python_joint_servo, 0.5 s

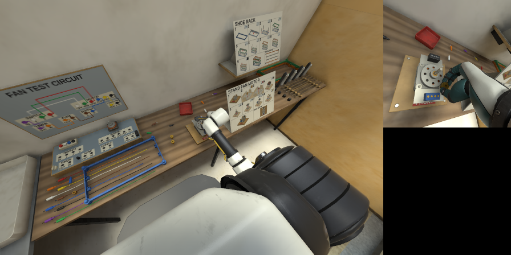R joints -4 21 105 1 -70 33, 421 -373 894, -1 0 -100, 89 -45 -1, 11, tips 18 34 123, 24 61 124, 6 60 124, -10 40 60, -21 40 54. Torso joints 459. Base. Head -29 55. Camera 52 -37 1553, 50 -28 -82, -49 -87 0
arm.servo_j([-0.064, 0.359, 1.834, 0.018, -1.217, 0.584])
arm.gripper.move(0.011)
arm.move_thumb(0.018, 0.034, 0.123)
arm.move_index(0.024, 0.061, 0.124)
arm.move_middle(0.006, 0.060, 0.124)
arm.move_ring(-0.010, 0.040, 0.060)
arm.move_little(-0.021, 0.040, 0.054)
torso.move(0.459)
base.move(0.000, 0.000, 0.000)
head.move(-0.507, 0.958)

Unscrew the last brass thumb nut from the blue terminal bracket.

arm.servo_j([-0.049, 0.706, 1.764, 0.964, -1.084, -0.430])
arm.gripper.move(0.000)
arm.move_thumb(0.014, 0.038, 0.123)
arm.move_index(0.023, 0.060, 0.125)
arm.move_middle(0.006, 0.059, 0.124)
arm.move_ring(-0.010, 0.042, 0.056)
arm.move_little(-0.021, 0.041, 0.052)
